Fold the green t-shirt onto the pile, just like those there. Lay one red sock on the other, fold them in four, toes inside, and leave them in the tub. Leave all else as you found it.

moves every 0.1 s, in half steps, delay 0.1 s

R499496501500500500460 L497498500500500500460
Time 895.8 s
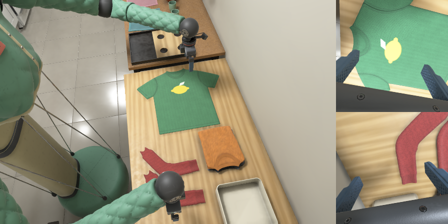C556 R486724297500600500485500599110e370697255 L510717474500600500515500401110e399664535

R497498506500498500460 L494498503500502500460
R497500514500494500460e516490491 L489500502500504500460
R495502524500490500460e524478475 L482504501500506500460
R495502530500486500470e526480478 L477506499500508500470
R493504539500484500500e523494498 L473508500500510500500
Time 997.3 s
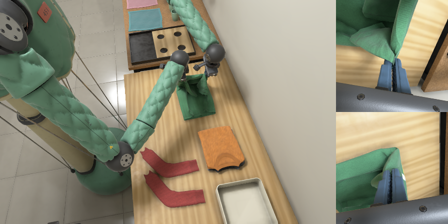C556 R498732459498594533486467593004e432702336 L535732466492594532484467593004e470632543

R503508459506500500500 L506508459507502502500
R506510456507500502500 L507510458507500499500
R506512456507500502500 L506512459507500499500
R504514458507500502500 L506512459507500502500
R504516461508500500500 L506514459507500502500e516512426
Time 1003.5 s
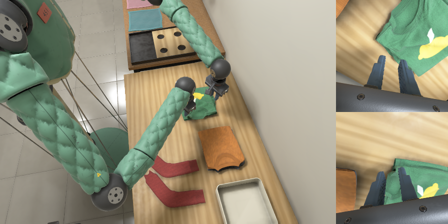C556 R501737408498600507438493578024e433682298 L540735430498600507435494575024e471644524

R500488503497468497500 L482488536497470497500e489504529
R497490503499466499500 L482488539497468497500e489504529
R500488503499466499500 L482488539497468500500
R500490503499468499500 L480490537497470500500
R501492504499468499500 L480492540499470499500
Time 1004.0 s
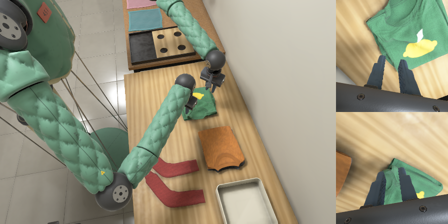C556 R502735409498600504415496553024e439677297 L536732441498600504414497550024e465645539

R501492504499468499500 L480494540499470499500
R501492504497468497500 L478492544499468499500
R503492506497466497500 L478492547499468499500
R503494506499468499500 L478494544499470499500
R503494503499470499500 L478496544499470499500
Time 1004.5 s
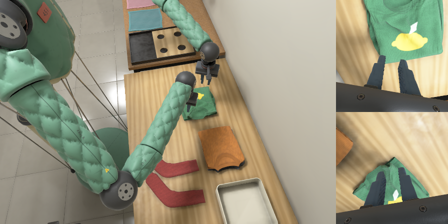C556 R503734410499600502403498525024e444673297 L531731452499600502403499524024e458647551

R503494503499470499500 L477496543499470499500e478504532
R504496504499472499500 L480496540499474499500
R504496504499478499500 L483496538499478499500
R501496504499482499500 L483498529499482499500
R503496503499484499500 L486498526499486499500
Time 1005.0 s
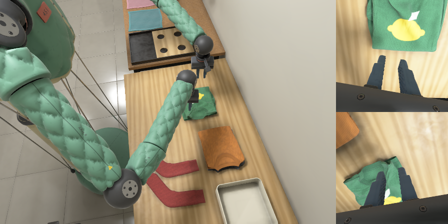C556 R504733410500600501400500503024e447671297 L526731462500600501400500502024e452648559

R501498501499488499500 L488496519499488501500
R500498503500490500500 L492496515500490500500
L495498510
R499496501
hold
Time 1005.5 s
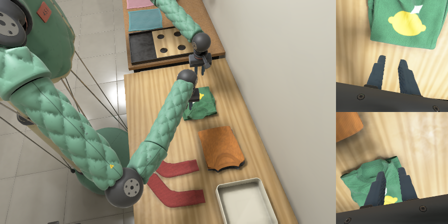C556 R505733411500600500400500494024e448670298 L525731466500600500400500494024e449648563

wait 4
R497496503
hold
hold
hold
R497498506499500499529 L487498498499500499526
R497500511500498497500 L475500493
R497502517502498496500 L464506490500498497500
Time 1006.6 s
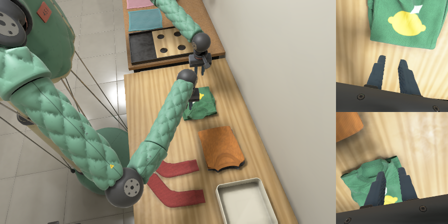C556 R505733411500600500400500494036e449670298 L523731465501600500400501494024e448649564

R496504520500498494500 L457510488502496496500
R496508523500496494500 L447514487500496494500
R496514525500496494500 L443518485499496493500e484518504
R496520525500496494500 L444524484500496492500
R496524523500496492500 L450528484502496493500
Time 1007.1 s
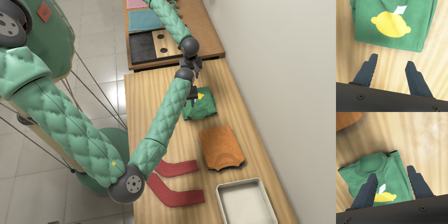C556 R504736416504600501400504491053e449672301 L512734462505600500401505491050e444652566

R498528518500496492500 L454534485500496494500
R499530517502496493500 L462534489500496494500
R499534514502496493500 L468536492502496493500
R497536511500496492500 L476538495500496492500
R497538508500496494500 L482542498
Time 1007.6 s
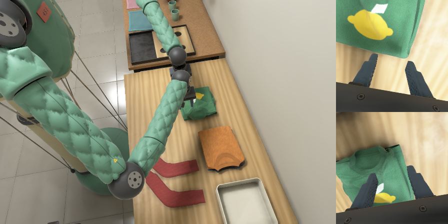C556 R505744421511599502401511487053e448676305 L501744458511599502402512487050e439659566

R498542507 L489544500500498497500
R498550504 L492550500
R499554501 L494554500e499520482
R497546500 L497546500
R497536500 L497538500
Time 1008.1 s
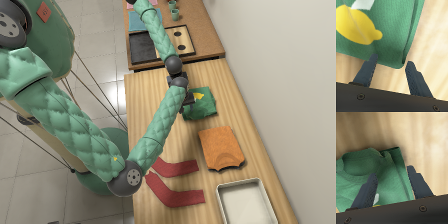C556 R504757422513599502402513486053e446680308 L498757457514599502402514485050e436665563

R499526501 L496528501
R499518501 L499518501
L499508501
R497502500
hold
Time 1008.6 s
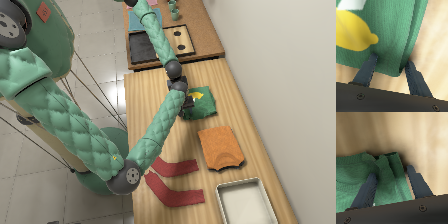C556 R504764422514599502402514486053e444682310 L498764457514599502402514485050e435667561

hold
R500500500500500500497 L500502500500500500497
R501502501 L501502501500500500508
R501502501500500500497 L501504501
R501502501 L501504501500500500497
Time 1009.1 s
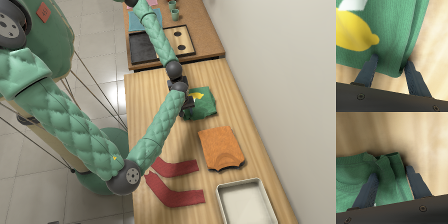C556 R505764423514599502402514486047e444682310 L499764457514599502402515485048e435668561

R501502501499500501497 L503504503
R503502500 L504504502
R503502500500500500497 L504504502500500500497
R503502500
R500502500500500503497 L501504501501500501497
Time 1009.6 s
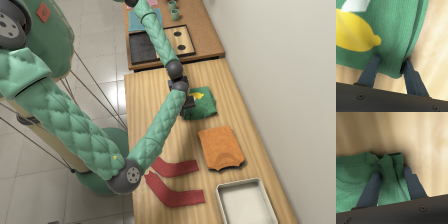C556 R506764423515599502402515486041e445682310 L500764457514599502402515486042e435668561

R503502500 L503504503
R503504500500500500497 L503504503500498500497
R503504500500500500500
R500504500499500501497 L501506501500500500497
R503504500 L503506503
